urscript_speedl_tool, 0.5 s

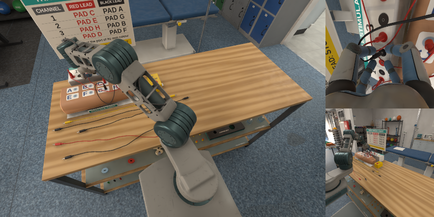R -388 575 650, -17 84 51, -49 38 -78, 36, tips 0 -26 158, 31 0 159, 0 30 159, -25 0 158. Base. Head -18 56. Camera 1526, 0 83 56, 100 0 0

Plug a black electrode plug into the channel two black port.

speedl(in_tool([-0.001, -0.002, 0.000, -0.01, 0.02, 0.00]), a=5)
rq_move(204)
set_thumb([0.000, 0.000, -0.002])
set_index([-0.014, 0.000, -0.004])
set_middle([0.000, -0.008, -0.002])
set_ring([0.000, 0.000, 0.000])
set_base([0.000, 0.000, 0.000])
set_head([0.00, 0.00])
